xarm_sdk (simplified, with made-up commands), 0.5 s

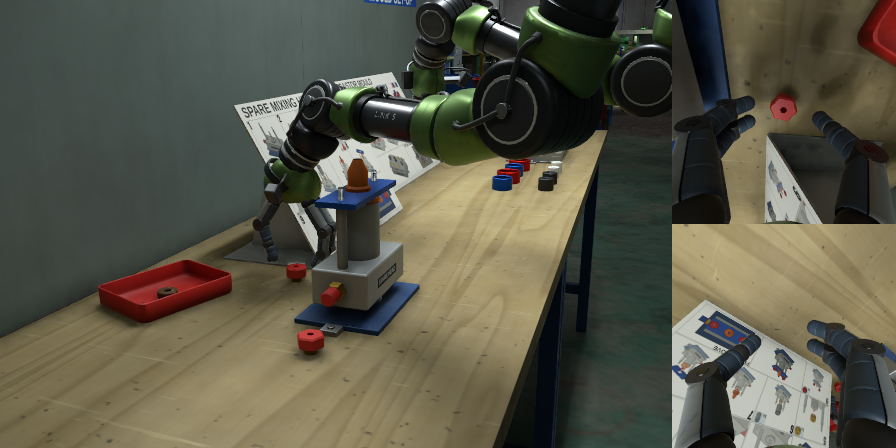R 615 -184 173, 0 0 -100, -86 52 0, 51, tips 0 -35 146, 12 33 147, -12 33 147. L 627 156 43, -1 0 -100, 95 31 -1, 63, tips 0 41 145, 12 -39 146, -12 -40 146. Base. Camera -89 862 365, 64 -72 -26, -75 -66 -3
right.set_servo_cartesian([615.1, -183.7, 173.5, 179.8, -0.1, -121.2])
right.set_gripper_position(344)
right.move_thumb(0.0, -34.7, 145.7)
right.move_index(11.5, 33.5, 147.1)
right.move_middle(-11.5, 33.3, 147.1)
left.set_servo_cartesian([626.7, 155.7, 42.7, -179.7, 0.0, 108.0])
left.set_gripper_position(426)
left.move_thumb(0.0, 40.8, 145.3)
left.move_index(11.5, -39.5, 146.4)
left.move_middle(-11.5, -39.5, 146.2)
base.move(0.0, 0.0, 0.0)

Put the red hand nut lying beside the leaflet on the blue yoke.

right.set_servo_cartesian([615.2, -183.4, 173.4, 179.8, -0.1, -121.2])
right.set_gripper_position(346)
right.move_thumb(0.0, -34.8, 145.7)
right.move_index(11.5, 33.6, 147.0)
right.move_middle(-11.5, 33.0, 147.1)
left.set_servo_cartesian([627.1, 156.3, 24.9, -179.4, 0.4, 108.0])
left.set_gripper_position(311)
left.move_thumb(0.0, 31.5, 145.4)
left.move_index(11.5, -30.3, 146.4)
left.move_middle(-11.5, -30.4, 146.3)
base.move(-0.1, -0.2, 0.0)
